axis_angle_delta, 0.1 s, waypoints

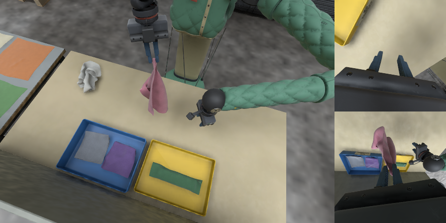R 646 -63 441, 22 19 -96, -40 91 9, 13. L 681 183 144, 0 0 -100, -87 -49 0, 42. Base. Camera 988 84 847, -39 -9 -92, -31 95 4

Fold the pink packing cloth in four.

right position: -1.1 3.2 -0.5; rotation: 0.27 0.42 -0.86 6.3; gripper: 0.7
left position: 0.0 0.0 0.0; rotation: 0.39 -0.21 -0.90 0.7
base: 0.0 0.0 0.0
